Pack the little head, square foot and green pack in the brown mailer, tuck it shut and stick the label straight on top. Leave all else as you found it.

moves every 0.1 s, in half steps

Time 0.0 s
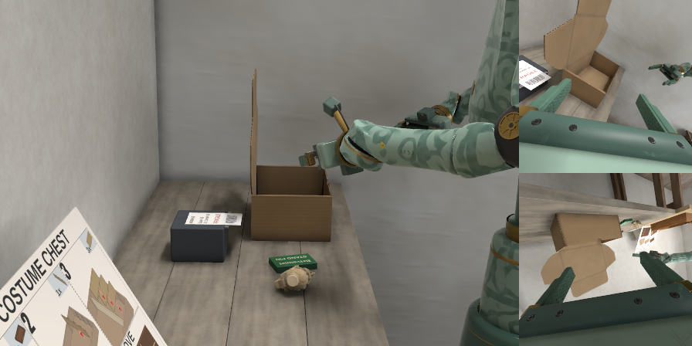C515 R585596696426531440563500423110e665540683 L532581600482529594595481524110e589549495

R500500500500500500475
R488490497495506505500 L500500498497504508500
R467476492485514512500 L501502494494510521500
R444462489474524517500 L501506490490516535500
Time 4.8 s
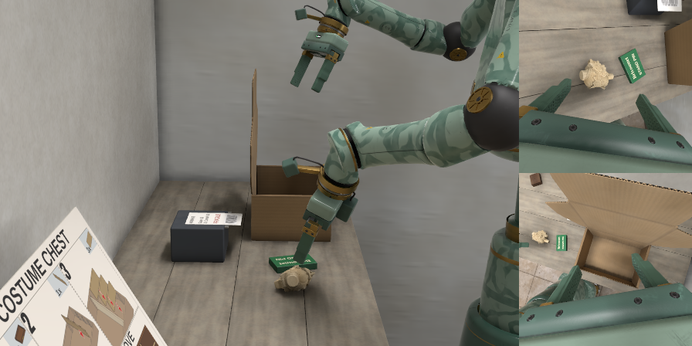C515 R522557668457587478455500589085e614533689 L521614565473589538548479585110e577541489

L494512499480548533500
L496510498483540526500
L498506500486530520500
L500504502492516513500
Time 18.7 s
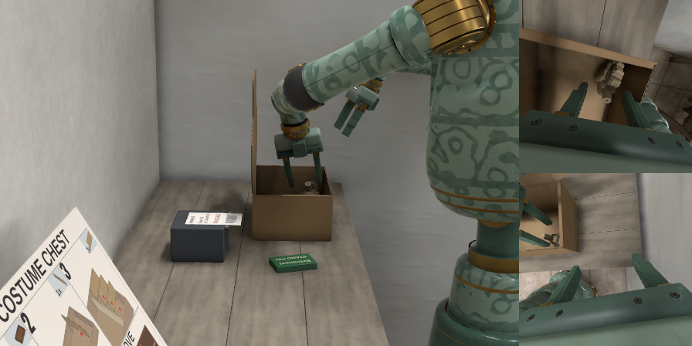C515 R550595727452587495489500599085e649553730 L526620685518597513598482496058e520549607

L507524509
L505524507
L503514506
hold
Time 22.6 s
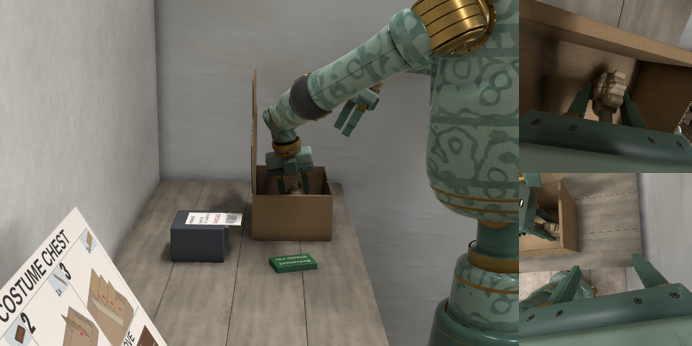C515 R550595727452587495489500599085e649553730 L520631682517598513598483496046e523554607

hold
hold
L500498500
hold
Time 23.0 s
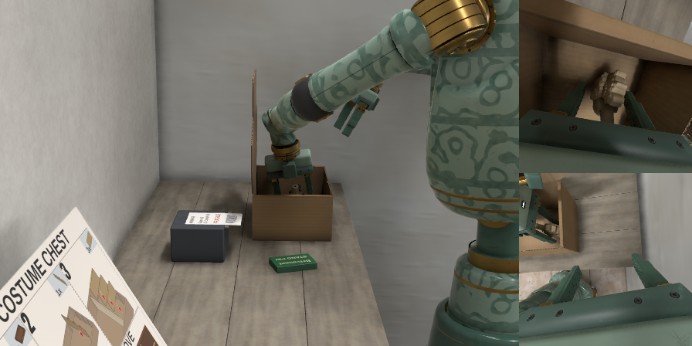C515 R550595727452587495489500599085e649553730 L520632682517598513598483495064e524554607

hold
hold
hold
hold
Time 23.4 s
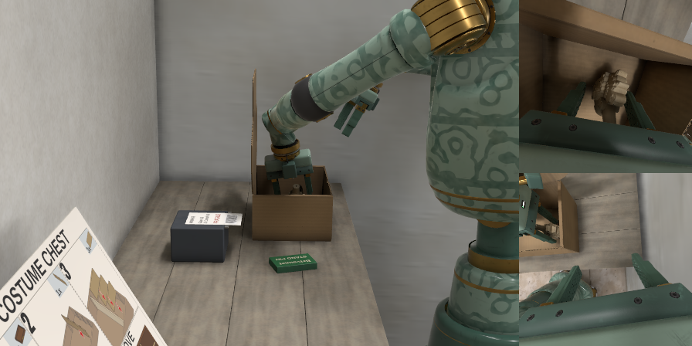C515 R550595727452587495489500599085e649553730 L520632682517598513598483496064e524554607

hold
L500476498
L502450498
L502430500e466466484
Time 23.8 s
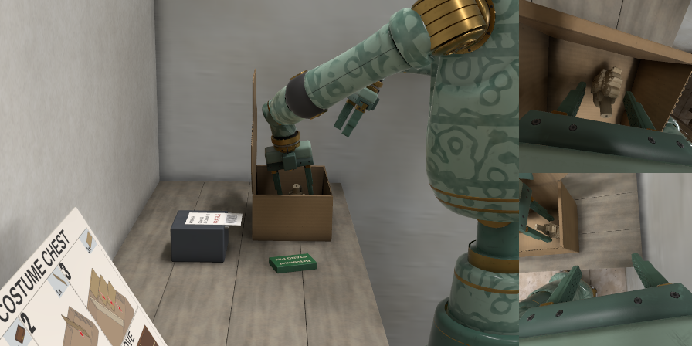C515 R550595727452587495489500599085e649553730 L520625682517598513598483496064e521552605

L502422498500498500500
L501428492500488504500
L500442484501478506500
L502456464501470508500
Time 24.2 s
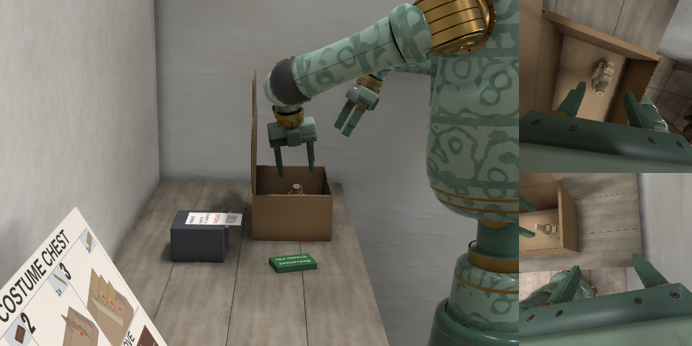C515 R550595727452587495489500599085e649553730 L520611679511598516599487507064e513545600

L501464443501466510500
L503470425501466512500
L501474409501466512500
L498478400501466510500
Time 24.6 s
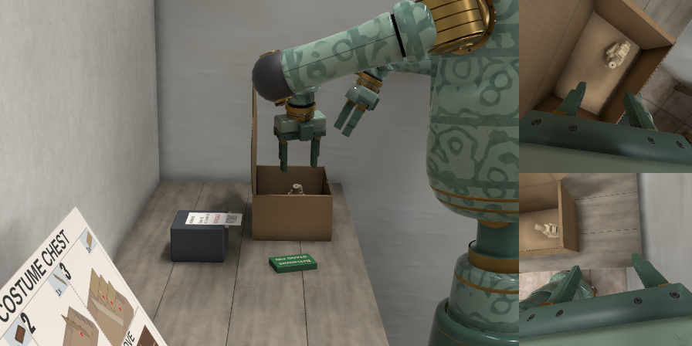C515 R550595727452587495489500599085e649553730 L520605665499598520595495529064e505541583

L495482396499468510500
L491486394499472510500
L489490395501474508535
L485492391501472508500
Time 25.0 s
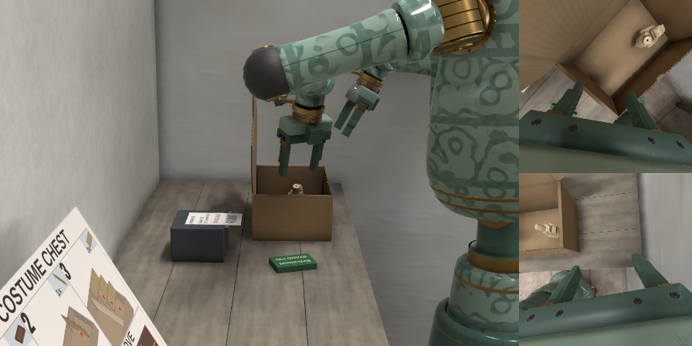C515 R550595727452587495489500599085e649553730 L518601640486597520585501552087e501537563

L481494394499474508500
L477494394499476508500
L475496396501476508500
L471498395501476508500
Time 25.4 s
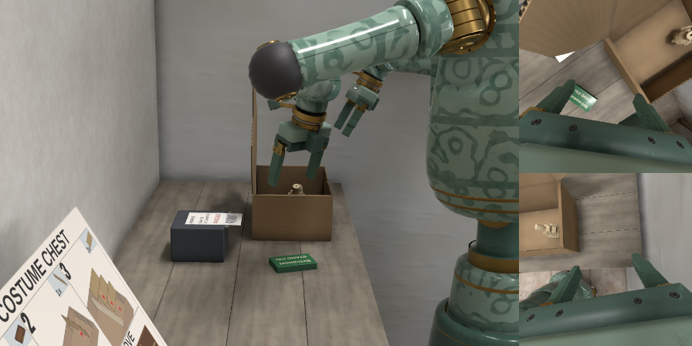C515 R550595727452587495489500599085e649553730 L513600620478596518575505565099e504533541

L467498395501476506500
L464500400501478506500
L458500400501478508500
L454502403501478508500
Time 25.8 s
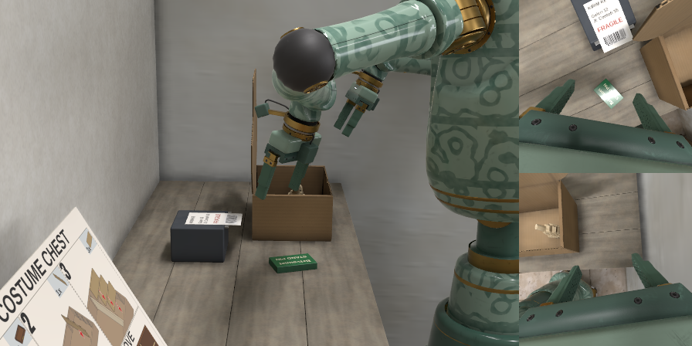C515 R550595727452587495489500599085e649553730 L505600598470594515563507577099e513526520

L452502403501478508500
L449502408501478506500
L445504410503478506500
L439506411503476508500
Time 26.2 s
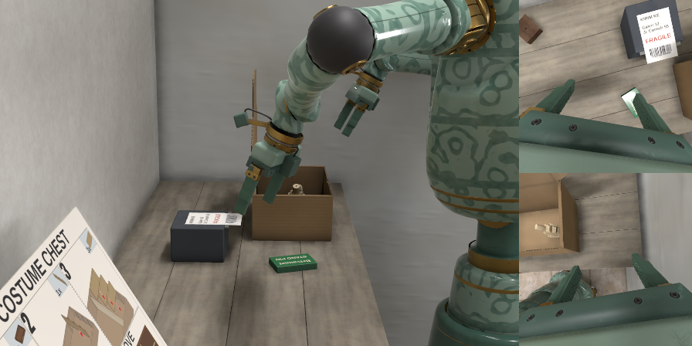C515 R550595727452587495489500599085e649553730 L492601574463592511547509588099e525518506

L435508413503476508500
L432508418503478506500
L430508422503478506500
L424512425503476508500
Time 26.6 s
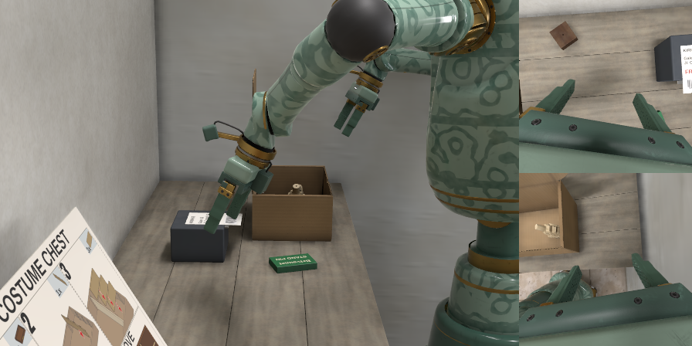C515 R550595727452587495489500599085e649553730 L477603556457590506530508595099e531513501

L421514427503474508500
L419518433505474505500
L418522437505472507500
L415526444505468509500
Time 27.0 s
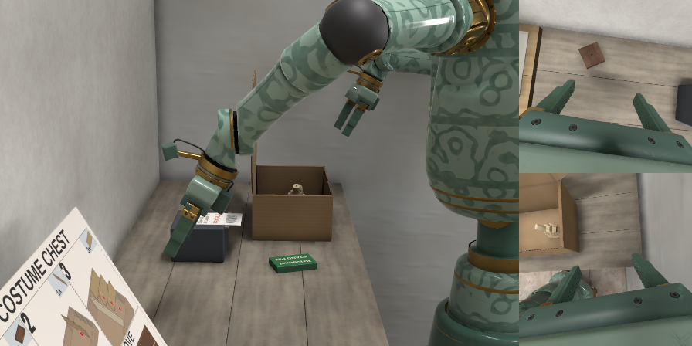C515 R550595727452587495489500599085e649553730 L459608542452588499510506599099e529514502

L415532450505462509500
L423538459507456509500
L438542471507456509500
L460538485503470508500e468528536
